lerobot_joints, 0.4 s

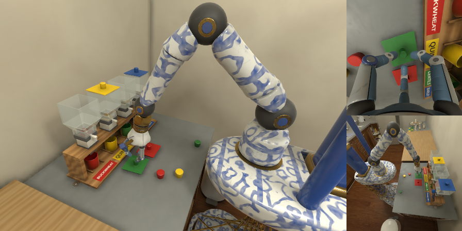R joints -17 42 -8 113 14 17 39, 520 79 64, 17 1 -99, 75 -65 12, 34, tips 0 -25 146, 21 12 146, -22 13 146. Torso joints 577. Base. Camera 209 567 609, 27 -82 -51, -93 -35 7
{"j1.pos": -16.7, "j2.pos": 41.5, "j3.pos": -7.8, "j4.pos": 112.7, "j5.pos": 13.8, "j6.pos": 16.7, "j7.pos": 38.9, "grip.pos": 24, "thumb_x.pos": 0.0, "thumb_y.pos": -24.8, "thumb_z.pos": 146.4, "index_x.pos": 21.2, "index_y.pos": 12.2, "index_z.pos": 146.5, "middle_x.pos": -21.8, "middle_y.pos": 12.8, "middle_z.pos": 146.4, "t1.pos": 577.3, "forward.pos": 0.0, "left.pos": 0.0, "turn_left.pos": 0.0}

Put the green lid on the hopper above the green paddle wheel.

{"j1.pos": -16.1, "j2.pos": 42.3, "j3.pos": -7.3, "j4.pos": 112.5, "j5.pos": 13.9, "j6.pos": 16.0, "j7.pos": 38.6, "grip.pos": 24, "thumb_x.pos": 0.0, "thumb_y.pos": -24.9, "thumb_z.pos": 146.3, "index_x.pos": 21.4, "index_y.pos": 12.6, "index_z.pos": 146.9, "middle_x.pos": -21.0, "middle_y.pos": 12.3, "middle_z.pos": 146.9, "t1.pos": 577.2, "forward.pos": 0.0, "left.pos": 0.0, "turn_left.pos": 0.0}
